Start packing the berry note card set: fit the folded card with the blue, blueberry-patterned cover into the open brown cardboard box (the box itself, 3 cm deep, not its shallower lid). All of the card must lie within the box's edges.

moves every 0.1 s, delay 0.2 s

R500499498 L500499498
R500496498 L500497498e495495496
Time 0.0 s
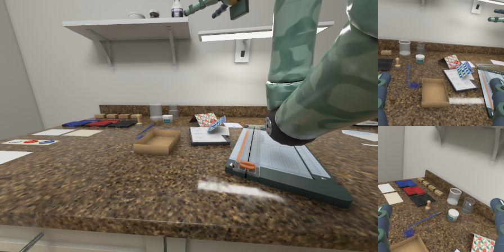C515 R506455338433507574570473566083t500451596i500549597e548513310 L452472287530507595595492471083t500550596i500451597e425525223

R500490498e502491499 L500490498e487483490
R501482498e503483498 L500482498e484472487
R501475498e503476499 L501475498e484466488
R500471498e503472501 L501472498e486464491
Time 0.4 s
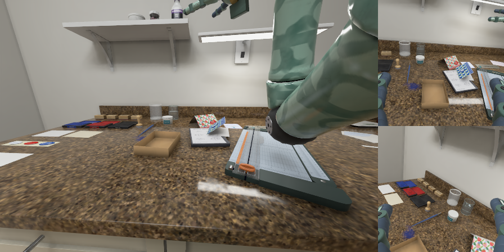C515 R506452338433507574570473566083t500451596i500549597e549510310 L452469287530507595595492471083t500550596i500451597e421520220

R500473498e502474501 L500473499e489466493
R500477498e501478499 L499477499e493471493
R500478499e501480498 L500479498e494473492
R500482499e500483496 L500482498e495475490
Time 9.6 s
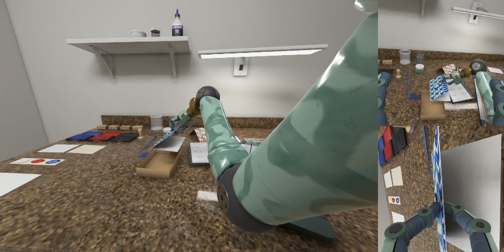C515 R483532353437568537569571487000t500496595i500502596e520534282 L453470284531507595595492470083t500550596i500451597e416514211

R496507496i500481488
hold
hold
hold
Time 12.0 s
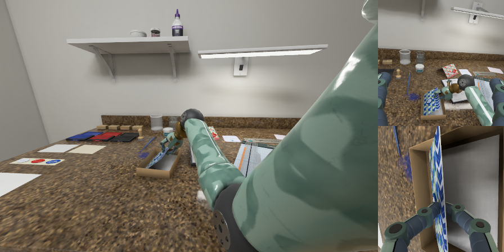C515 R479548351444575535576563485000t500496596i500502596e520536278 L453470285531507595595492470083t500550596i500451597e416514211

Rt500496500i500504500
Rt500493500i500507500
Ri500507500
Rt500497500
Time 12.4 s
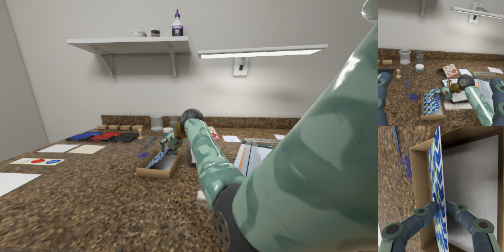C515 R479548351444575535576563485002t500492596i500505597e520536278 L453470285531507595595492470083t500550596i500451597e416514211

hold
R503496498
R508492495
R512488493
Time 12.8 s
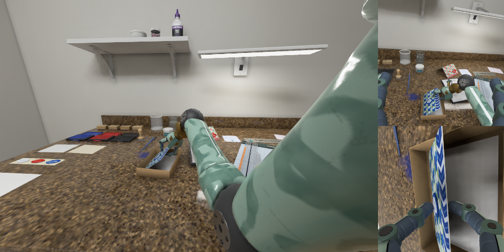C515 R479548351444575535576563485012t500488596i500511597e520536278 L453470285531507595595492470083t500550596i500451597e416514211

R515485491
R518480486t500487500i500513500
R522473481t500481500i500519500
R523469476t500484500e512503495
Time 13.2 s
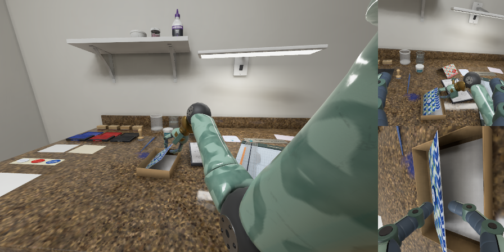C515 R485542347444575535576563485018t500485596i500514597e523537276 L453470285531507595595492470083t500550596i500451597e416514211

R521470471
R518475473
R513481479e508502498
R508488487e509501500
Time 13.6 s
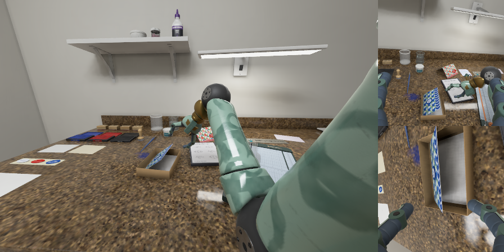C515 R494530336444575536576563485049t500469596i500530597e527538273 L453470284531507595595492470083t500550596i500451597e416514211

Re505500501
hold
hold
hold
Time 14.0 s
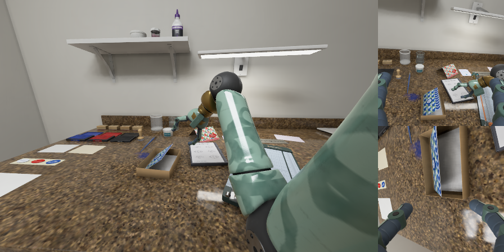C515 R496527333444575535576563485050t500469596i500530597e529538273 L453470285531507595595492470083t500550596i500451597e416514211

hold
hold
hold
hold
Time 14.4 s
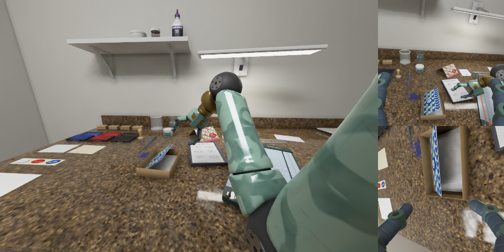C515 R496527333444575535576563485050t500469596i500530597e529538273 L453470285531507595595492470083t500550596i500451597e416514211

hold
hold
hold
hold
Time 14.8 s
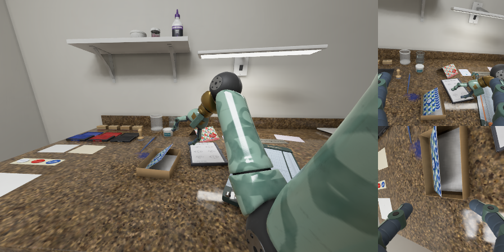C515 R496527333444575535576563485050t500469596i500530597e529538273 L453470285531507595595492470083t500550596i500451597e416514211

done
